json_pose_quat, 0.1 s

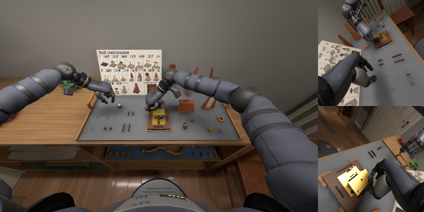R 524 30 899, -1 -1 -100, -39 92 0, 3, tips 18 34 106, 18 60 107, 6 44 67, -10 40 60, -21 40 54. L 532 273 966, 0 0 -100, -26 96 0, 7, tips 15 -31 124, 15 -63 125, 6 -44 74, -10 -40 66, -21 -39 60. Base. Head 0 50. Camera 127 0 1411, 64 0 -77, 0 -100 0
{"right": {"position": [0.524, 0.030, 0.899], "rotation": [0.003, 0.199, -0.980, 0.003], "gripper": 0.003, "thumb": [0.018, 0.034, 0.106], "index": [0.018, 0.060, 0.107], "middle": [0.006, 0.044, 0.067], "ring": [-0.010, 0.040, 0.060], "little": [-0.021, 0.040, 0.054]}, "left": {"position": [0.532, 0.273, 0.966], "rotation": [0.002, -0.133, 0.991, -0.001], "gripper": 0.007, "thumb": [0.015, -0.031, 0.124], "index": [0.015, -0.063, 0.125], "middle": [0.006, -0.044, 0.074], "ring": [-0.010, -0.040, 0.066], "little": [-0.021, -0.039, 0.060]}, "base": [0.000, 0.000, 0.000], "head": [0.002, 0.873]}

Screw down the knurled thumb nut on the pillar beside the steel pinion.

{"right": {"position": [0.525, 0.029, 0.898], "rotation": [0.000, 0.004, -1.000, 0.003], "gripper": 0.000, "thumb": [0.020, 0.053, 0.095], "index": [0.022, 0.043, 0.097], "middle": [0.006, 0.044, 0.065], "ring": [-0.010, 0.041, 0.057], "little": [-0.021, 0.040, 0.053]}, "left": {"thumb": [0.015, -0.032, 0.124], "index": [0.016, -0.063, 0.126], "little": [-0.021, -0.039, 0.059]}, "head": [0.004, 0.872]}
